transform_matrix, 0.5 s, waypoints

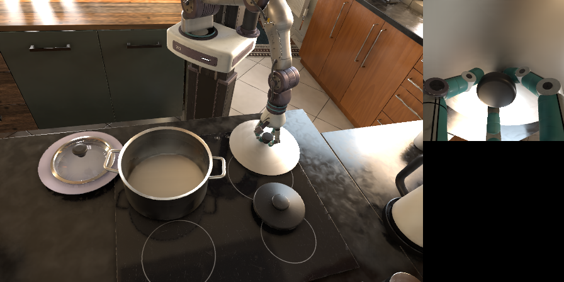R 232 401 44, 3 8 -100, -63 -78 -8, 24, tips 0 -19 121, 16 9 121, -16 9 121. Camera 903 501 692, -63 -28 -73, -51 86 10
matrix: 0.779 -0.626 0.034 0.232 -0.627 -0.776 0.077 0.401 -0.021 -0.081 -0.996 0.044; gripper: 0.024; thumb: 0.000 -0.019 0.121; index: 0.016 0.009 0.121; middle: -0.016 0.009 0.121

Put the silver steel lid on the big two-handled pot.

matrix: 0.753 -0.657 0.034 0.226 -0.657 -0.750 0.072 0.349 -0.022 -0.077 -0.997 0.128; gripper: 0.002; thumb: 0.000 -0.013 0.119; index: 0.008 0.004 0.119; middle: -0.008 0.005 0.118
